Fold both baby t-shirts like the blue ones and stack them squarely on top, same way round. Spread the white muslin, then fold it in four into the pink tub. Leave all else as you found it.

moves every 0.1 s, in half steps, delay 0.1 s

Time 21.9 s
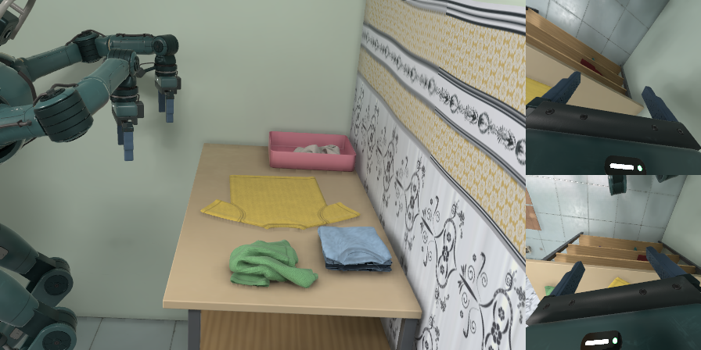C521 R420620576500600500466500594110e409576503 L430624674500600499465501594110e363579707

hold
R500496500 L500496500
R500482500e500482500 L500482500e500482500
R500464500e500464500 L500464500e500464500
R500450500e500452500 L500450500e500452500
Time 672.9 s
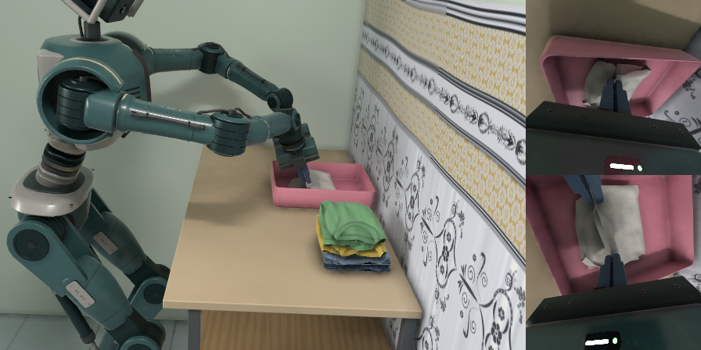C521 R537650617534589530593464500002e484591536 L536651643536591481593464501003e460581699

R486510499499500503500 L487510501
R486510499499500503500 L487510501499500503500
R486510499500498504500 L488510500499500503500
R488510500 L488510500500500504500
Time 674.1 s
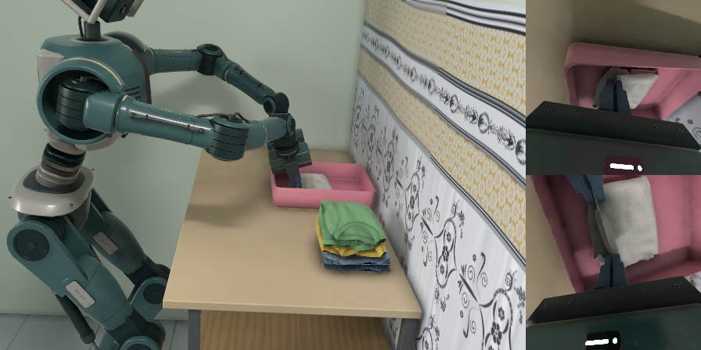C521 R532655617529591530595469501002e484593535 L531655643531593481595469501003e459582701

R496500500500500500508 L497498499500500500507
R496498500 L495498499
R496498500500500500504 L496498500500500500504
R495498499 L496500500
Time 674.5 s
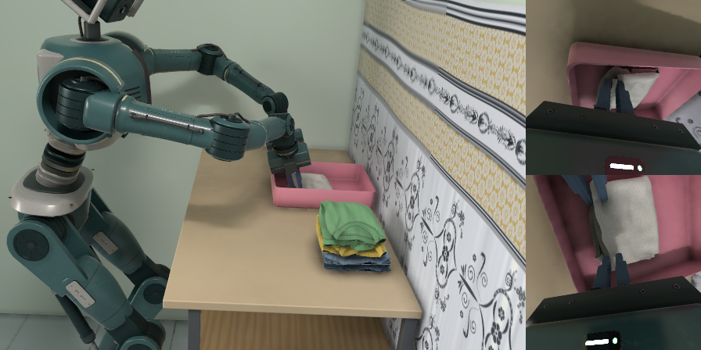C521 R531654617529591530595469501010e484593534 L530655643531593481595469501014e459582701

R495500499500500500506 L496500500500500500505
R496500500 L495500499
R496500500500500500504 L496500500500500500505
R496500500 L496500500
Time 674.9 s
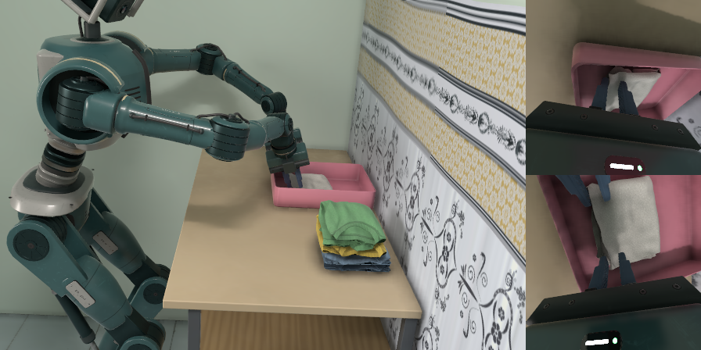C521 R530654617529591530595469500023e484593534 L529655643531593481595469501023e458582701

R496500500 L496500500
hold
hold
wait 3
R500496500501500502500 L498496501
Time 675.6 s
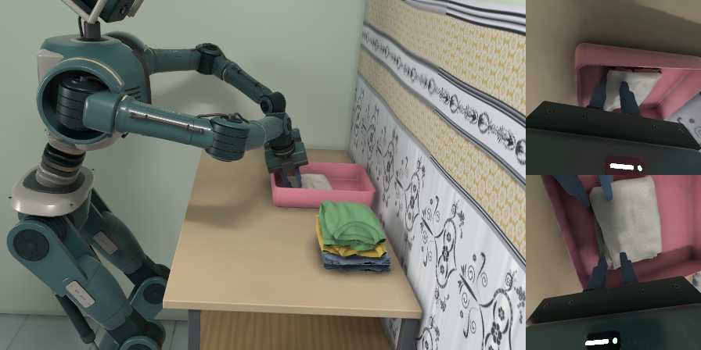C521 R529654617529591530595469501024e484593533 L528655643531593481595469501024e458582702

R500492500499500503500 L497492499499500503500e502490499
R499490498499500503500 L497490499500500504500
R498488501499500503503 L497488499500500504500
R500486500500500504500 L498486501
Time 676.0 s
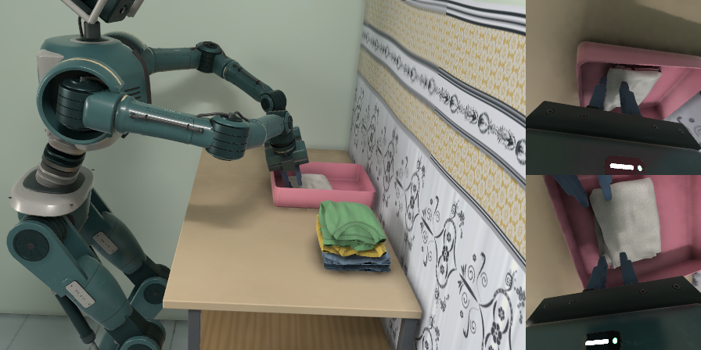C521 R529653617528591530596471501025e484592534 L528654643529594481596471501024e458580702

R498484501 L498484501499500503503
R497482499499500503500 L497484499500500504500
R498480497 L497480499502500503500
R498476497499500503500 L498476501
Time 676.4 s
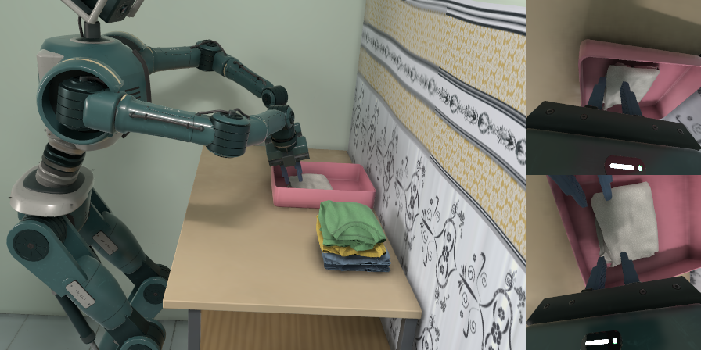C521 R529649617526592529596473500027e484591533 L527650643526595481596473501027e458579702

R497474495499500503503 L498474501503498501500
R499472494 L498474501504498502500
R498472492498500504500 L497472499502500503503
R496472493 L498470501502500503500
